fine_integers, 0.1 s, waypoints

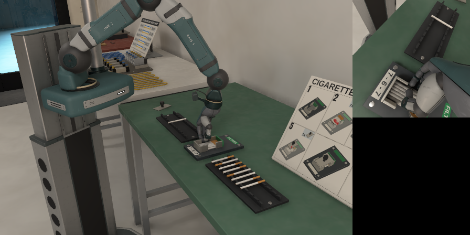R 447 223 21, 35 -45 -82, -74 41 -54, 3, tips 18 33 107, 19 57 107, 6 44 69. Base. Camera 1107 -672 590, -61 69 -38, 76 64 -6
44725,22311,2145,-13903,25562,-8998,293,1758,3251,10675,1852,5734,10705,635,4354,6886,0,0,0

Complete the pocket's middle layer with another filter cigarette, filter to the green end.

44708,22323,2088,-13745,25643,-9012,574,1762,3303,10620,1731,6421,10888,634,4359,7052,5,0,0
